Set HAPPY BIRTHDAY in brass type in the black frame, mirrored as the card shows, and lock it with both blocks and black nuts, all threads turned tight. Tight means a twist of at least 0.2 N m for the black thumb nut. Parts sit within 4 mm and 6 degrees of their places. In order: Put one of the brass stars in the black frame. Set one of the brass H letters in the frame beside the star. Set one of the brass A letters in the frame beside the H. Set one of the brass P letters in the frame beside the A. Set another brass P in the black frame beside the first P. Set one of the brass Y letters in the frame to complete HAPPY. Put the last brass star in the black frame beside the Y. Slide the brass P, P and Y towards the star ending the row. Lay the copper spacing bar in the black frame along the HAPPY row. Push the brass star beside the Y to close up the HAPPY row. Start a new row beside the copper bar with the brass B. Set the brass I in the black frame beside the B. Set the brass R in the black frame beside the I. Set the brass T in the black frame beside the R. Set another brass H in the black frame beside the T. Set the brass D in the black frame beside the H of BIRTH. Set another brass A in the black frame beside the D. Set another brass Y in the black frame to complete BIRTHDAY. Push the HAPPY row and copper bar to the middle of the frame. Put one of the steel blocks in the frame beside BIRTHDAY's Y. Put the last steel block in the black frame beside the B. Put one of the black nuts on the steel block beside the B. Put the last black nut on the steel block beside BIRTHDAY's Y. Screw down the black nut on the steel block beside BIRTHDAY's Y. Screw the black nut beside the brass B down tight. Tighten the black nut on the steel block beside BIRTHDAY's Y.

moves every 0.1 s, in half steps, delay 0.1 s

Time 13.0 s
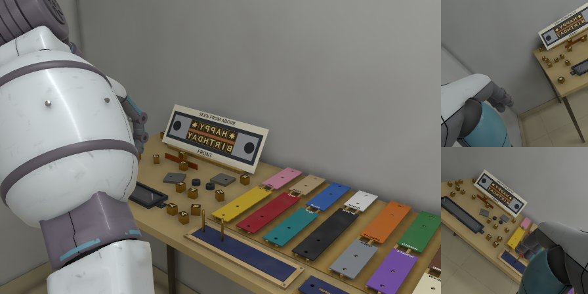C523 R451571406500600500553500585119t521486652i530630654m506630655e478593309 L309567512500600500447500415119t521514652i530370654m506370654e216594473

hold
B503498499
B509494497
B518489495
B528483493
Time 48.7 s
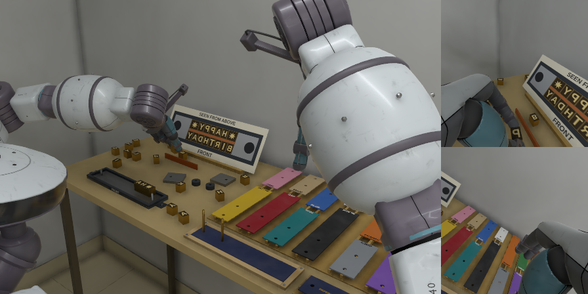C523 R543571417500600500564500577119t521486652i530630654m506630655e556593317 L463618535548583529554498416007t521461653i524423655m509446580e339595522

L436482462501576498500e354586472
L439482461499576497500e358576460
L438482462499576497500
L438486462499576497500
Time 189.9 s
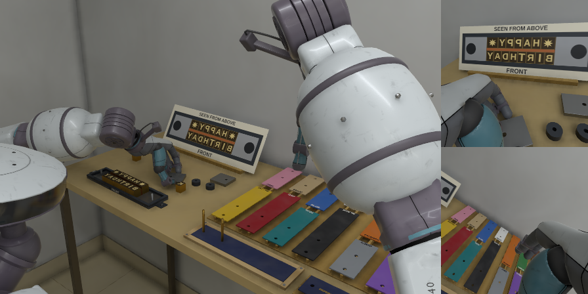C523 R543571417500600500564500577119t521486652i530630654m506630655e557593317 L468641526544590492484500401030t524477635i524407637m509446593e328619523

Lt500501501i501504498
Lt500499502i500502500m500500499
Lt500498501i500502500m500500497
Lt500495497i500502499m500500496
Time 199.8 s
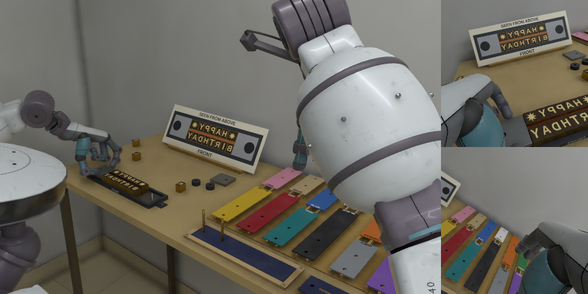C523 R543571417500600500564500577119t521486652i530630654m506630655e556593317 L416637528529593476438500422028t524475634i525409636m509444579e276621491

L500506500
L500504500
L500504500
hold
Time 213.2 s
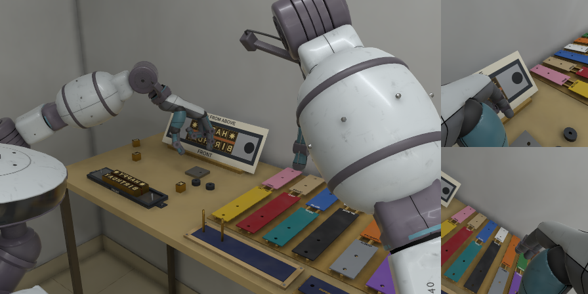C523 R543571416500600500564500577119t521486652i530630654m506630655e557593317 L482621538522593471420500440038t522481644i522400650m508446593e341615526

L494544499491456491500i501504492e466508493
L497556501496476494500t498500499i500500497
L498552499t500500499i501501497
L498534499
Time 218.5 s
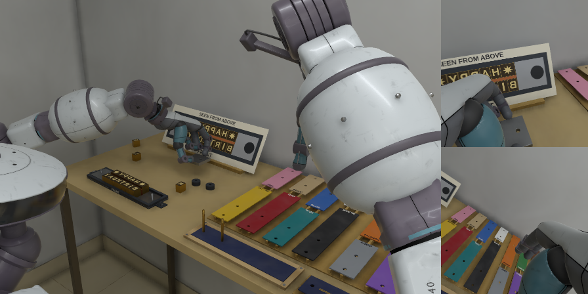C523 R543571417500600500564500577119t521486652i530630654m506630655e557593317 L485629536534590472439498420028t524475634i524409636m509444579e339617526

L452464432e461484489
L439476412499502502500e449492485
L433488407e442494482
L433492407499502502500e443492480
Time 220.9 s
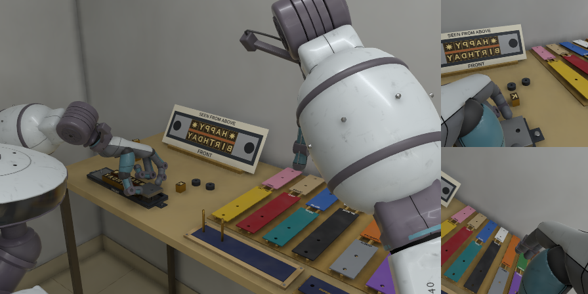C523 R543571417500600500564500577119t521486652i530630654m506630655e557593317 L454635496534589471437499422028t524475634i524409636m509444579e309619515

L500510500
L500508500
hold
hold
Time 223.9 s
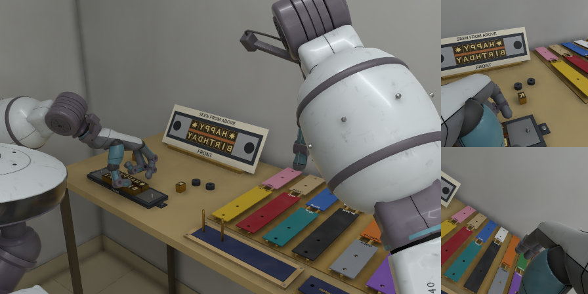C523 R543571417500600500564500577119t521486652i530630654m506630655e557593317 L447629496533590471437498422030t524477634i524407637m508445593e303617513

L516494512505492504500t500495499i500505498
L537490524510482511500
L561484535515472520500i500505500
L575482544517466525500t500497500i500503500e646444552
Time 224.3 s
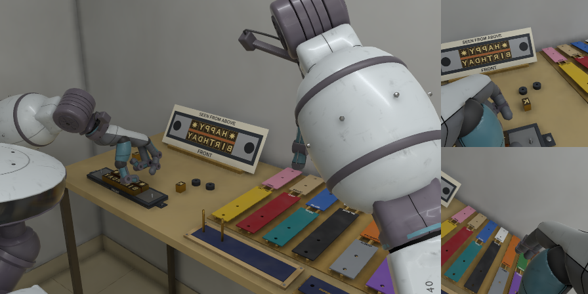C523 R543571417500600500564500577119t521486652i530630654m506630655e556593317 L454627501529594481447499415023t524472633i525412635m508445593e318613519

L579494548518462528500t500499500m500500499e657440542
L579510548517460530500t501496499i501504499m500500497e657446533
L574524545513462528500t500499500i500501500m500501500
L566532542512468526500t500499500i500503500m500500501
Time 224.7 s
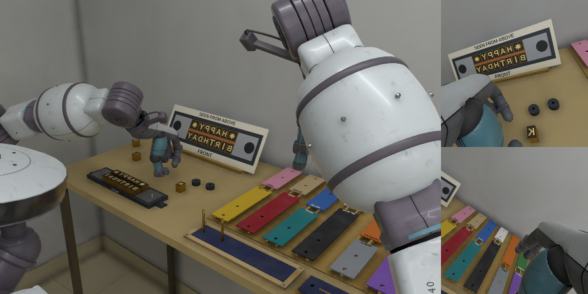C523 R543571416500600500564500577119t521486652i530630654m506630655e557593317 L470629512512599496473500404018t524469633i526416635m508446591e350602525

L553528533510474520500t500501501i500498501
L538520522506482516500t500501500
L519510511505490509500i500498500
L505504504
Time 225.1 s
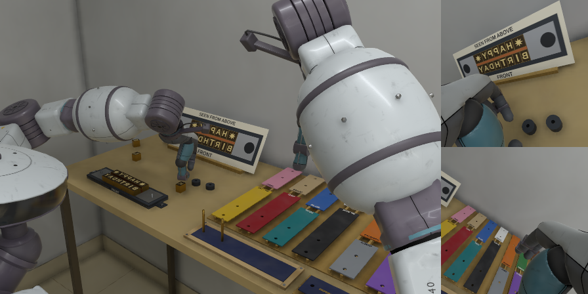C523 R543571417500600500564500577119t521486652i530630654m506630655e557593317 L478634517500600502487502401020t524470633i526414635m508445593e366600526

hold
hold
L517516510e511504501
L531532519499500497500e517510501
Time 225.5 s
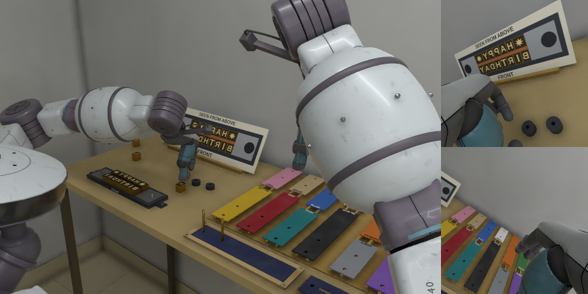C523 R543571416500600500564500577119t521486652i530630654m506630655e557593318 L480635518500600503487503401020t524470633i525414635m508445593e367600526

L525540514e510512502
L507534503e504512502
L500524500e501516503
L497516501e497508501
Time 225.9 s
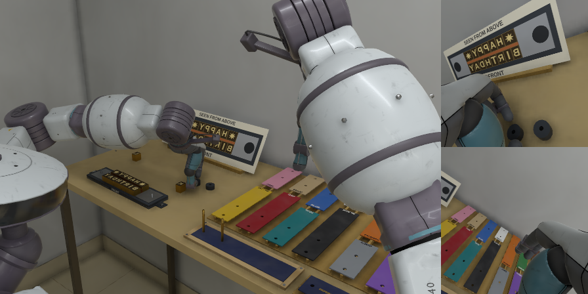C523 R543571417500600500564500577119t521486652i530630654m506630655e557593318 L483641520501600502487502401020t524470633i525414635m508445593e369602526

Le497506501
L500502500
hold
hold
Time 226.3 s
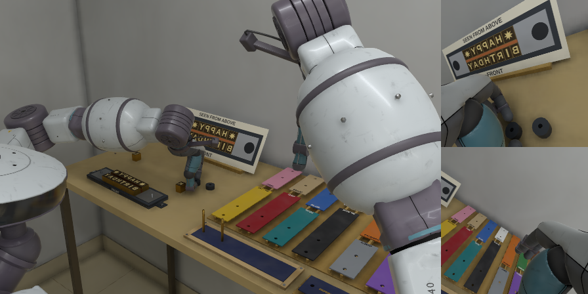C523 R543571417500600500564500577119t521486652i530630654m506630655e557593317 L483643520502600502487502401020t524470633i526414635m508445593e368604526

Lt500499500i500501500
Lt500495500i500504500
hold
L500502500i500504500
Li500504500
Lt500498500i500504501
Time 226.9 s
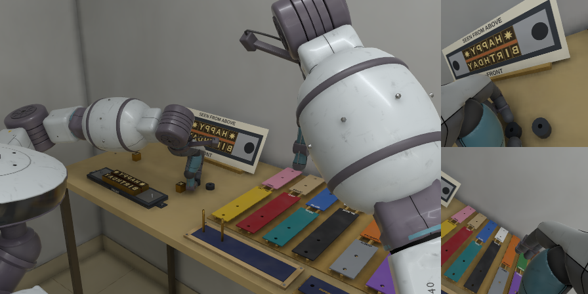C523 R543571417500600500564500577119t521486652i530630654m506630655e557593317 L483643520501600502487502401013t524465633i526419635m508445593e368604526

Lt500498500i500504501
Lt500497500i500504500
Lt500501500i500501500
Lt500499499i500502499m500500498
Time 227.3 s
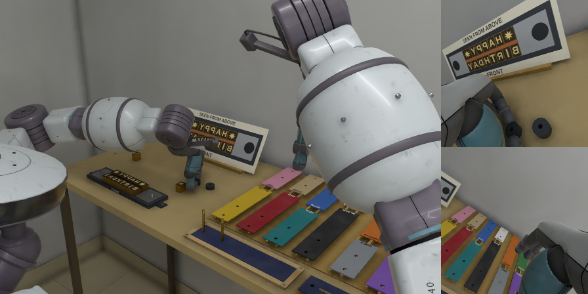C523 R543571417500600500564500577119t521486652i530630654m506630655e557593317 L483643520502600502487502401010t524464633i526422635m508445593e368604526

Lt501496498i501504498m500501496
hold
Lt501495498i501505498m500500496
Lt500495499m500500496
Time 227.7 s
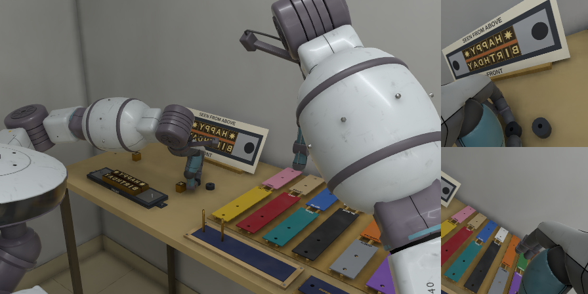C523 R543571417500600500564500577119t521486652i530630654m506630655e557593317 L483643520501600502487502401008t525463632i527423634m509446589e368604526

Lm500500496
Lm500500496
Li501505499m500500496
hold
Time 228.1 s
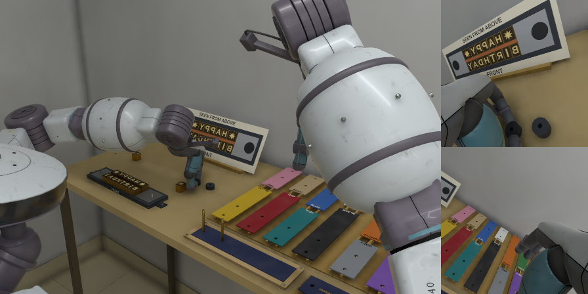C523 R543571417500600500564500577119t521486652i530630654m506630655e557593317 L483643520501600502487502401008t525463633i527423634m509446584e368604526

Lm500500497
hold
Lm500499498
L500500500
L500496500
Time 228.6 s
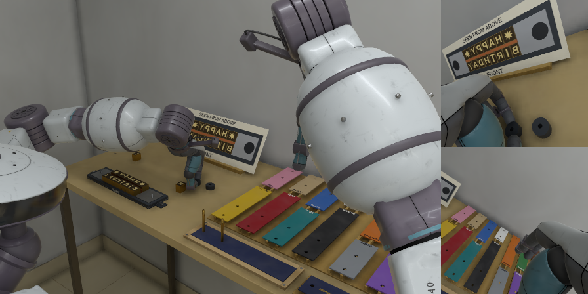C523 R543571417500600500564500577119t521486652i530630654m506630655e557593317 L483643520501600502487502401008t524463633i527423635m509445580e368604526

L500488500
L500480500t500494498i500506498m500499499
L500474500
L500470500
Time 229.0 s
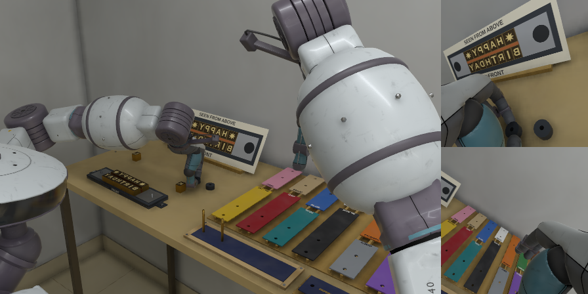C523 R543571417500600500564500577119t521486652i530630654m506630655e557593317 L483640520501600502487502401009t524463633i526423635m509444579e369602526

L500468500
L501464498e503474495
L499460497
L485458484500498500500
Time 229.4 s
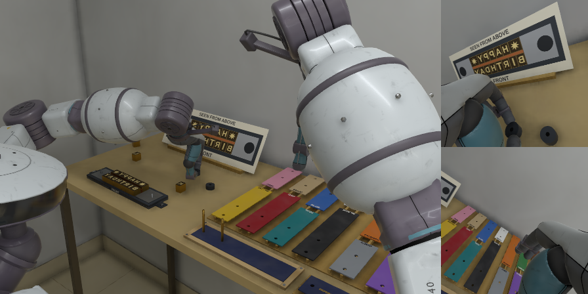C523 R543571417500600500564500577119t521486652i530630654m506630655e557593317 L483633520501600502487502401009t524463633i526423635m509444578e369598525

L466464469500496500500
L448476450500494500500
L433488436500494500500e466490497
L426502430499494502500e460488497
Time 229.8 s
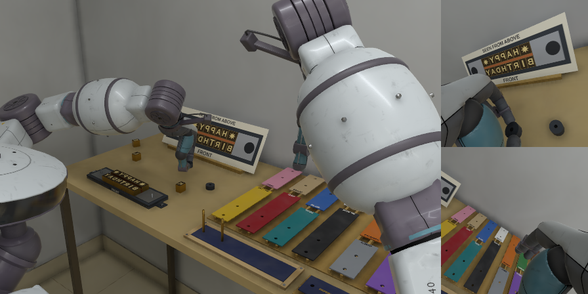C523 R543571417500600500564500577119t521486652i530630654m506630655e557593317 L474626512502600502490502401009t524463633i526423635m509444578e364596525

L426508430499492502500e462486496
L434520438499492502500e463482494
L444528445499494502500e469484495
L463536465e483500499
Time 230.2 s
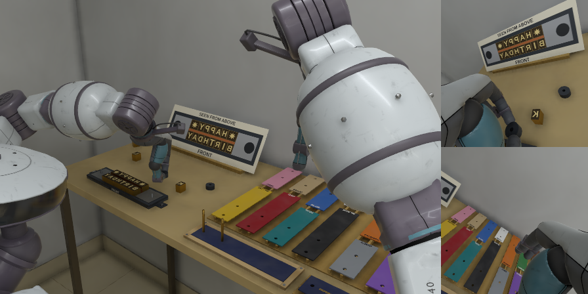C523 R543571417500600500564500577119t521486652i530630654m506630655e557593317 L459629498502600503495503400009t524463633i526423635m509444578e356593524

L483538483497498501500e493508501
L495528496
hold
L500498500499500502500
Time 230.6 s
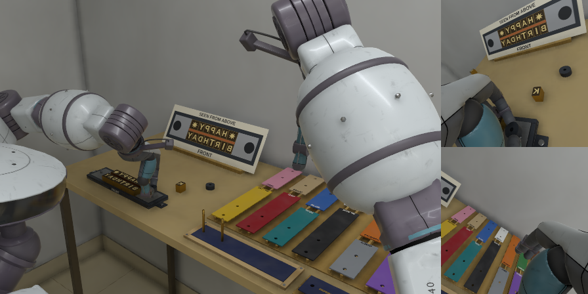C523 R543571417500600500564500577119t521486652i530630654m506630655e557593317 L455635495502600503496503400009t524463633i526423635m509444578e354594524

hold
L500500500500500500500
L497506501504500495500
L497510501508500493500
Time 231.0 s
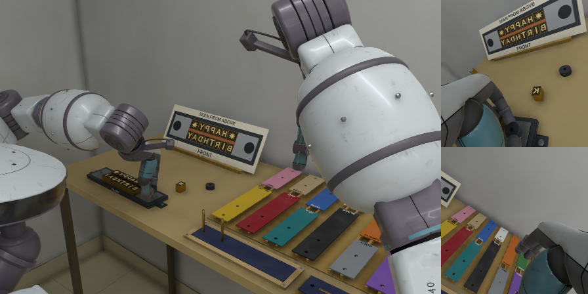C523 R543571417500600500564500577119t521486652i530630654m506630655e557593317 L455635495502600502496502400009t524463633i526423635m509444578e355594524

L498510499505500494500
L501508498
L500510500
L500510500
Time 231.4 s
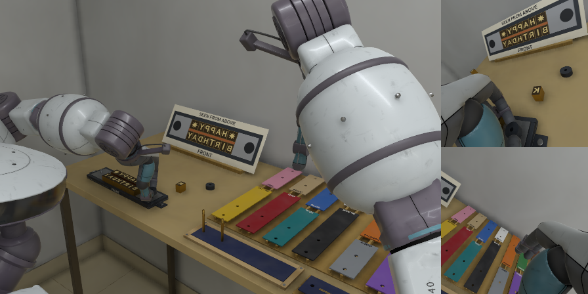C523 R543571417500600500564500577119t521486652i530630654m506630655e557593317 L455637495506600506497506400009t524463633i526423635m509444578e353596524

L500506500
hold
hold
L500502500500512500500
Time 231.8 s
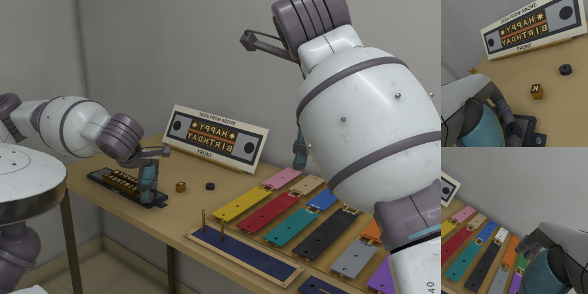C523 R543571417500600500564500577119t521486652i530630654m506630655e557593317 L455638495506600506497506400009t524463633i526423635m509444578e353596524

L500502500500528500500
L499502502500550500500e432518495
L501502503498570499500
L499502502498586499500t502495499i501507497
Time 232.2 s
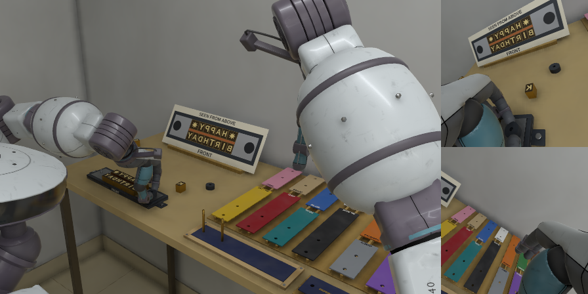C523 R543571417500600500564500577119t521486652i530630654m506630655e557593317 L455638495506600504470506405008t524462633i526423635m509444578e341600524

L501502503499594497500e386552480
L501502503497592496500
L502502501497588496500
L502502501497578496500e444530483
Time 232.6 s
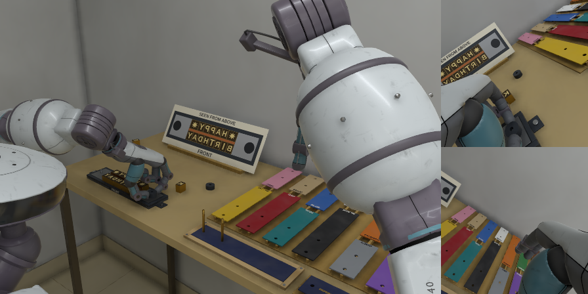C523 R543571417500600500564500577119t521486652i530630654m506630655e557593317 L455638495507600500422505438008t525462633i526423635m509444578e324608521

L502500501497564496500
L502500501499544497500
L500502500499520497500
hold
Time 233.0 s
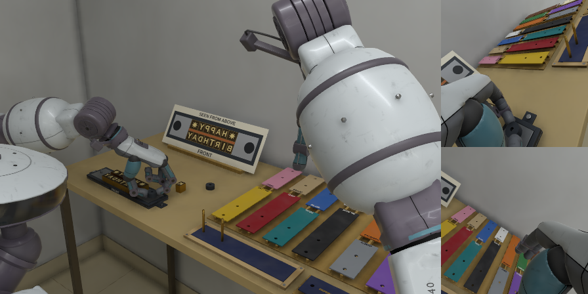C523 R543571417500600500564500577119t521486652i530630654m506630655e557593317 L456639496507600497402506482009t526463633i526423635m509444578e317613519

hold
L500500500500500500500
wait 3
Lt499496498i501506497
L498502499502500501500t500498499i501503499
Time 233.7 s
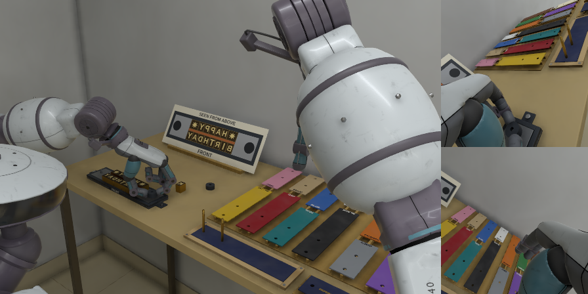C523 R543571417500600500564500577119t521486652i530630654m506630655e557593317 L456638496507600496402506482009t526463633i526423635m509444578e317613519

Lt500501500i500499500
L499500497502500501500
Lt500501500
L500496500t500501500i500500499
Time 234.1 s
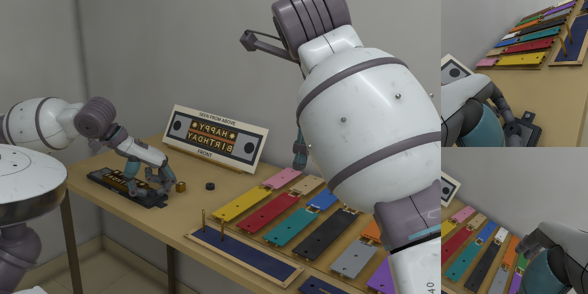C523 R543571417500600500564500577119t521486652i530630654m506630655e557593317 L456639495506600497402506482011t526464633i526421636m509444578e317613519

L500486500498500499500t500503500i500498499
L500472500496500498500t500506501i499493499m500501503
L500460500t499505500i499492500m500502508
L500458500i499496500m500502509
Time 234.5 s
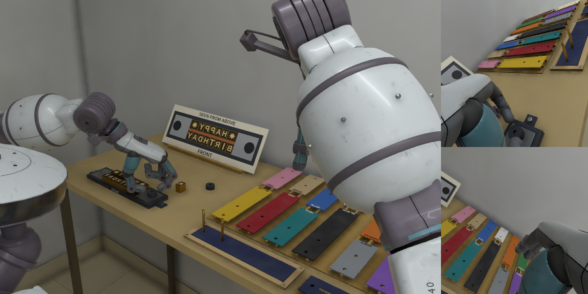C523 R543571417500600500564500577119t521486652i530630654m506630655e557593317 L456633495507600496402506482018t525469633i525415635m509445582e318612519

L500474500m500501509
Li500501500m500499506
Lm500499504
hold
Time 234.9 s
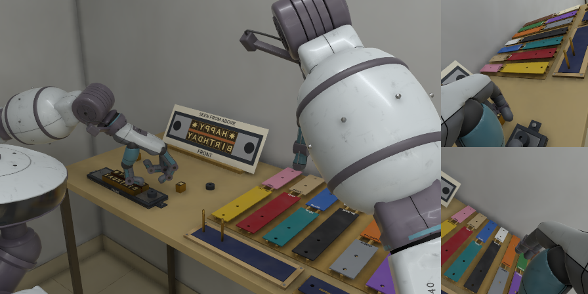C523 R543571417500600500564500577119t521486652i530630654m506630655e557593317 L456630495507600496402506482019t525470633i525414635m509446591e319611519

L505498503m500500501
L524492515502494501500i500499500
L549486532501486503500e551480517
L576486551503478504500e580468522
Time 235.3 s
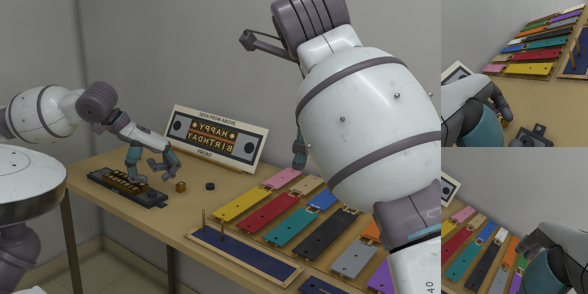C523 R543571417500600500564500577119t521486652i530630654m506630655e557593317 L461628499506600496403505477019t525470633i525414635m509446592e325609521

L597490563505474504500e599468524
L602512565505472504500e604480522
L597532563505472504500e600490518
L574534550505478504500e576494511
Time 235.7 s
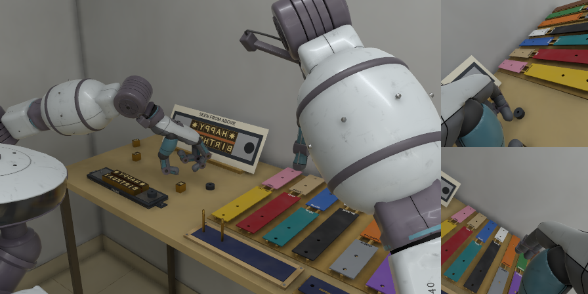C523 R543571417500600500564500577119t521486652i530630654m506630655e557593317 L482630512503600499409502459020t525470633i525413635m509446592e346604525

L550526534505484503500
L524512515
L506506505
L499502502
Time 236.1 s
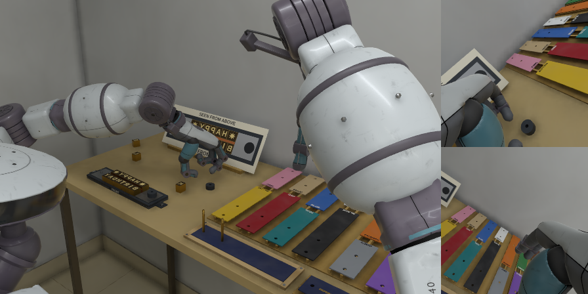C523 R543571417500600500564500577119t521486652i530630654m506630655e557593317 L489633516501600501412501452020t525470633i525413635m509446592e353604526

hold
L504504497
L519516491
L533530487
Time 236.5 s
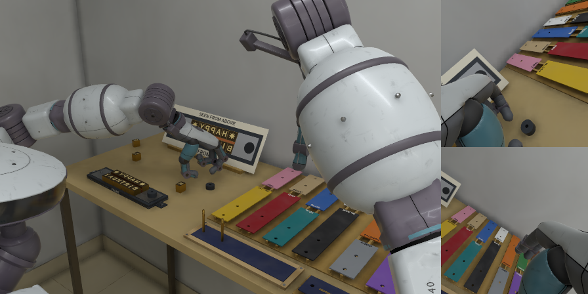C523 R543571417500600500564500577119t521486652i530630654m506630655e557593317 L490635515502600501412502452020t525470633i525413635m509446592e355604526

L527536490
L510534498501500498500
L498526499e493508501
L497516501
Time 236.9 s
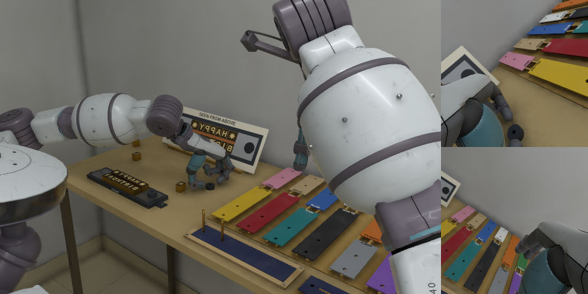C523 R543571417500600500564500577119t521486652i530630654m506630655e557593317 L494642514502600501412502452020t525470633i525413635m509446592e357607527

L500506500
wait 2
Li500500501
Lt500499501i500501501
Lt499495500i500505500
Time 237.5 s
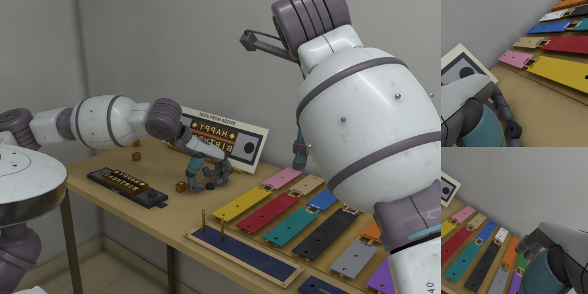C523 R543571417500600500564500577119t521486652i530630654m506630655e557593317 L494643514502600501412503452019t525470633i525414635m509446592e357607527

Lt500495500
Li501505500
Li500504500
Lt500499500i501504500
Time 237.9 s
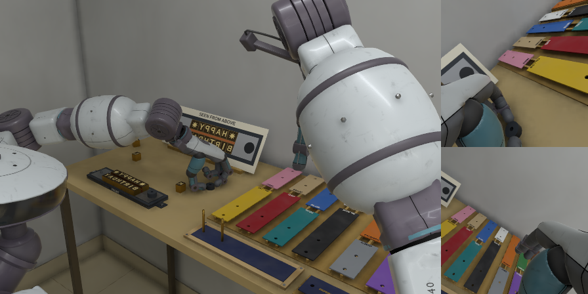C523 R543571417500600500564500577119t521486652i530630654m506630655e557593317 L494643514502600501412503452012t524465633i526419635m509446592e357607527

Lt500498500i501504500
Lt500502500i500500501
Lt500499499i500501499m500500499
Lt500497498i500503498m500501496
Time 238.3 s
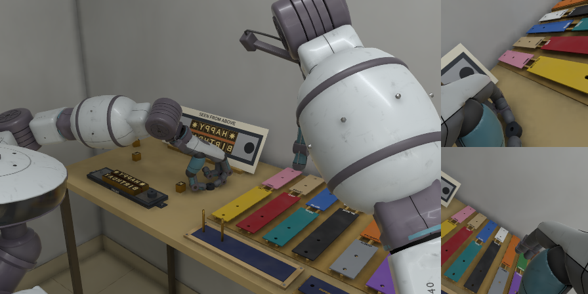C523 R543571417500600500564500577119t521486652i530630654m506630655e557593317 L494643514502600501412503452011t524465633i526422635m509446592e357607527

Lt500495498i500504498
Lm500500496
Lt501495499i501505499m500500496
Lm500500496
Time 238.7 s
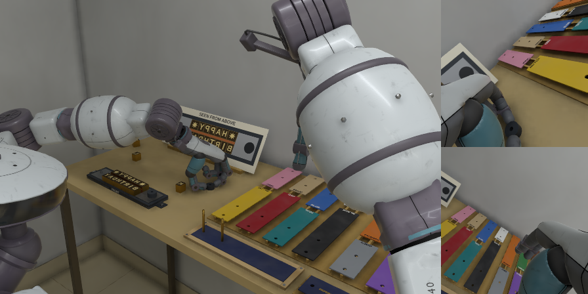C523 R543571417500600500564500577119t521486652i530630654m506630655e557593317 L494643514502600501412503452008t524463632i526423634m509446587e357607527

Lm500500496
L500502500t501494499m500500496
Li501505499m500500496
hold
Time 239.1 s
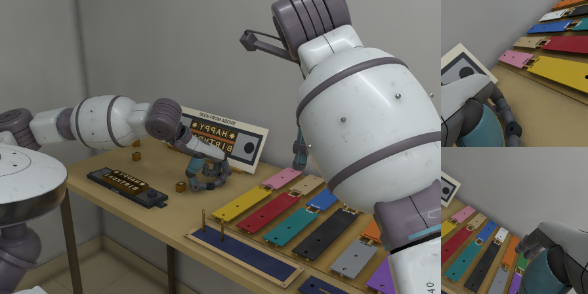C523 R543571417500600500564500577119t521486652i530630654m506630655e557593317 L494643514502600501412503452008t524463633i527423635m509446581e357607527

Lm500499498
L500502500
L500496500m500498498
L500490500
L500480500
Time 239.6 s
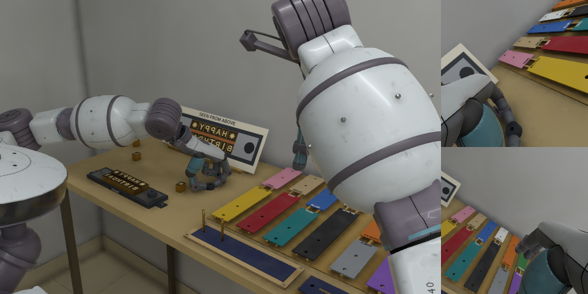C523 R543571417500600500564500577119t521486652i530630654m506630655e557593317 L494642514502600501412503452009t524463633i527423635m509444579e357607527

L500474500
L500470500
L500470500
L500464500e502478496
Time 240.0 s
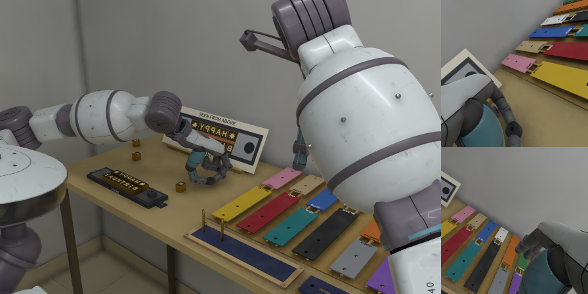C523 R543571417500600500564500577119t521486652i530630654m506630655e557593317 L494637514502600501412503452009t524463633i527423635m509444578e358605526

L497458501500498500500
L476452504500490500500
L448454507500482500500e468494498
L417460512500472500500e445508499
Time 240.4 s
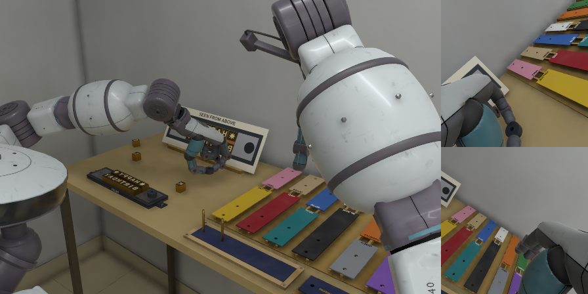C523 R543571417500600500564500577119t521486652i530630654m506630655e557593317 L490627515502600501415503448009t524463633i527423635m509444578e354601526

L395474517500462500500
L387482520499458502500
L385484519499458502500e427518490
L383486518499458502500
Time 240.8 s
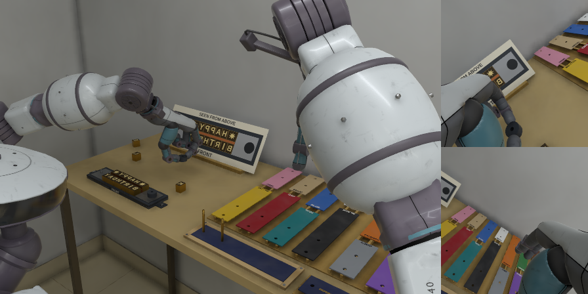C523 R543571417500600500564500577119t521486652i530630654m506630655e557593317 L468622519503600502432503427009t524463633i527423635m509444578e338604524

L382488520501458503500
L384486521501458503500
L385486519499458502500
L383488518498456504500e433500473
